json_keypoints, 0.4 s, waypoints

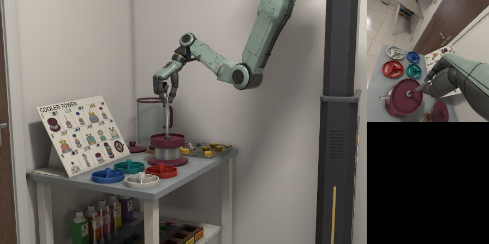R 584 -119 270, 0 0 -100, 63 78 0, 1, tips 19 41 149, 22 70 150, 8 52 88, -13 48 79. Camera -238 1842 548, 35 -92 -17, -93 -36 -1
{"arm": {"points": [583.9, -118.6, 390.4, 577.8, -126.9, 270.4, 591.1, -110.6, 270.4], "thumb": [19.3, 41.0, 148.7], "index": [21.6, 70.0, 150.0], "middle": [8.3, 52.4, 88.5], "ring": [-13.3, 48.3, 78.8]}}

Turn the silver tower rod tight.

{"arm": {"points": [584.4, -118.4, 390.5, 575.4, -123.8, 270.5, 593.1, -113.3, 270.5], "thumb": [21.2, 53.3, 145.2], "index": [23.1, 59.6, 146.1], "middle": [8.3, 52.5, 81.4], "ring": [-13.3, 48.3, 73.7]}}
